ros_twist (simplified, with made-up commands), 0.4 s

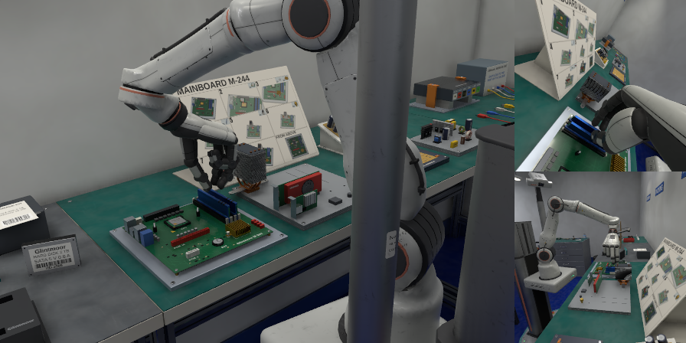R 559 98 84, 1 -7 -100, 16 -98 7, 7, tips 22 54 176, 34 81 178, 9 83 178, -14 58 87, -30 57 78. Base. Camera -427 494 534, 82 -43 -38, -48 -88 -4

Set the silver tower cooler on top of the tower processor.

twist: {linear: {x: 0.045, y: -0.076, z: 0.152}, angular: {x: 0.04, y: 0.01, z: 0.02}}
gripper: {position: 0.062}
thumb: {thumb_x: 0.000, thumb_y: -0.033, thumb_z: -0.001}
index: {index_x: -0.003, index_y: 0.034, index_z: -0.004}
middle: {middle_x: -0.002, middle_y: 0.028, middle_z: -0.004}
ring: {ring_x: 0.000, ring_y: 0.001, ring_z: 0.005}
little: {little_x: -0.002, little_y: 0.002, little_z: 0.004}
cmd_vel: {linear: {x: 0.000, y: 0.000}, angular: {z: 0.000}}
